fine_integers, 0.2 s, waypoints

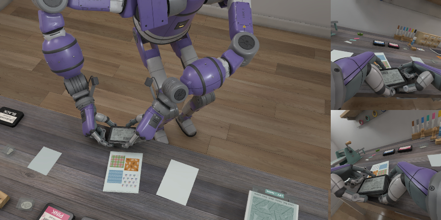R 391 -448 13, 53 58 -62, 74 -67 0, 29, tips 15 16 124, 15 75 125, 6 45 63, -10 43 55. L 417 -406 34, -38 -60 -71, -85 53 0, 44, tips 16 -6 124, 15 -86 125, 6 -44 66, -10 -42 58. Camera 975 -540 878, -56 28 -78, 44 90 0
39078,-44756,1338,-23262,-10290,-11363,2939,1471,1551,12406,1467,7499,12502,625,4481,6259,-1015,4314,5528,41727,-40580,3411,11667,-21099,4844,4415,1607,-603,12420,1489,-8624,12495,605,-4412,6584,-1006,-4180,5834

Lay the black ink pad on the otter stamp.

39076,-44759,1305,-23274,-10286,-11321,1445,1638,4518,11638,1838,4682,11720,628,4485,6254,-1014,4317,5521,41727,-40589,3324,11679,-21098,4829,4544,1609,-485,12418,1486,-8743,12492,603,-4413,6575,-1001,-4099,5887
